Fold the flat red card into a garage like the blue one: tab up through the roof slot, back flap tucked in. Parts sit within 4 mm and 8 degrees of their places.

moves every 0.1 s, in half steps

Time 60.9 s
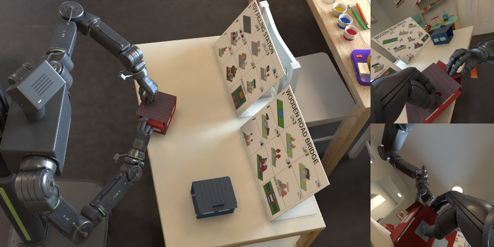C556 R489903512530520593506402519033t512517604i519562606m505562605r492534555l483533550e432915408 L489895533486597482410495544000t513468604i516459604m502460604r490462601l476460592e414844595

R500494504505500498500t501501501
R502488505502500501500
R502482505497500501500
R503480510488500504500m500498500
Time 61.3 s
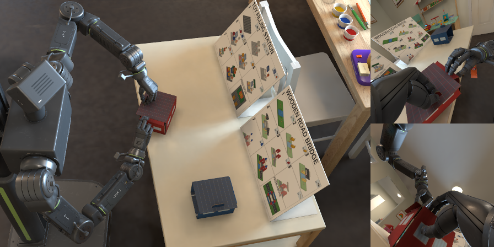C556 R490901513530520593506402519034t512515605i520560606m505561605r492534555l483533550e433915409 L489895533486597482410495544000t513468604i516459604m502460604r490462601l476460592e414844595

R501482513481500505500i501500500m500500501
R502488516478500506500t501504500i500501500m500501501 Li500514493m502505498
R503492514480500507500t501504499
R502496512485500505500t501504499i500501500m500501500
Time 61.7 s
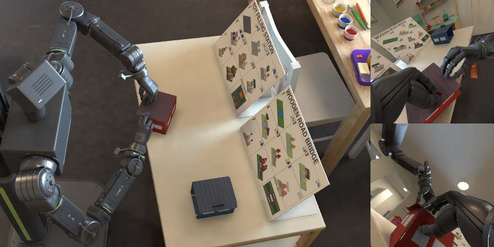C556 R490900516529532590510405531032t513517605i520561606m505561606r492534555l483533550e439913406 L489895533486597482410495544000t513468604i517458604m503460604r490462601l476460592e414844595

Li499512493m501506497
hold
hold
Rt500502500 Li498511494r500499500
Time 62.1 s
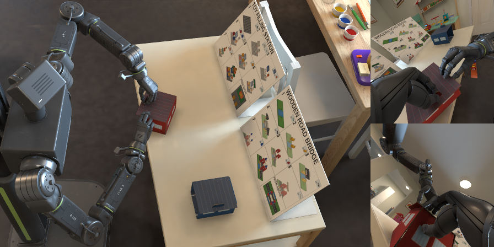C556 R490900516529535589510406533032t513518604i520562606m505562605r492534555l483533550e442911404 L489895533486597482410495544000t513468604i518458604m504460604r490462601l476460592e414844595

L497504497
R499498497 Lt500485494i498507497m500504498
R497496490t499501500 L495500496t499497499i496501499m500501500r500500501
R494492478 Lt499500500i497499500m500499500r500499501l500499500
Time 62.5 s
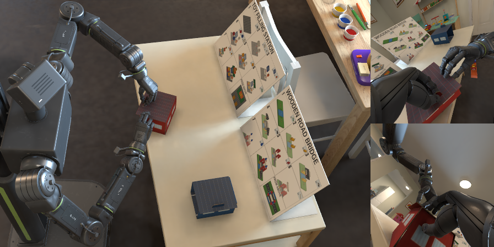C556 R490900516528535589510406533030t513519604i520562606m505562605r492534555l483533550e442911404 L489895533486597482410495543000t513470604i519458604m504460604r490462601l476460592e414844595

R486482455497500501500t499498500 L497498497t500501500i499498500m500498500r500498500l500498500
R481472434495500502500 L497494497t500501499i500497500m500497500r500497500l500497500
R476462419493498501500t500498500 L499486497t500501499i500497500m500497500r500496500l500497500
R475456412493498501500 L497474497t499507500i500492501m500487501r500492500l500489501
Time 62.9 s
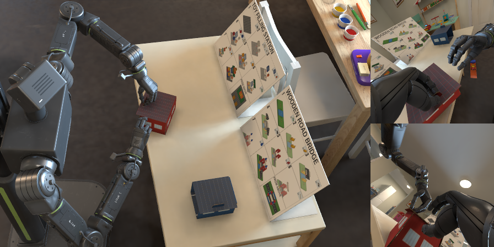C556 R487895505528538588511407536032t512517604i520562606m505562605r492534555l483533550e442909393 L489893533486597482410495544003t513472603i519455604m504457604r490458601l476456592e414844595

R474456414492498503500 L496452499t499512501i500485502m500486501r500484501l500481500
R478460426492498503500 L494432500t500515501i500482501m500485501r499480501l500482500
R484470444 L488410502t500510501i499487501m500487501l501486499
R489480463496498500500 L486404503t500505500i499493500r499490500l501492499
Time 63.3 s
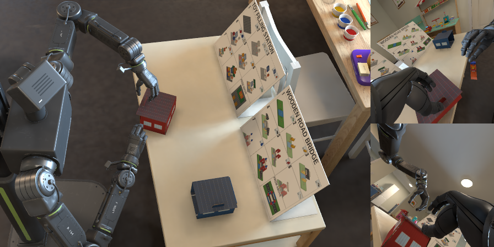C556 R484889493527542587513409540032t513517604i520562606m505562605r492534555l483533550e444902378 L488882533486597482410495543036t513486605i518436605m504438605r489438602l477435592e413844595

L486420503m500495500
L488444502
L494472500
L496488499
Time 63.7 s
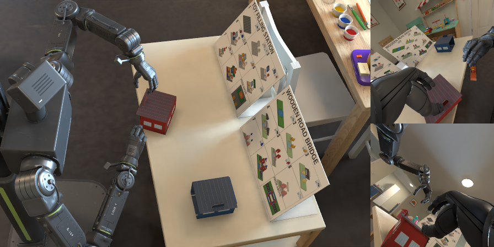C556 R484889492526543586512410541032t513517604i520562606m505562605r492534555l483533550e445900376 L486873534486597482410495543039t513487604i518435605m504435605r489435602l477433592e412843595

hold
hold
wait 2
R494502509t500505500i500495500m500495500 L499508497503498497500t500495500i500504500m500504500r500504500l500505500
R492504520i500494500 L501522496509498495500t500494500i500505500m500505500
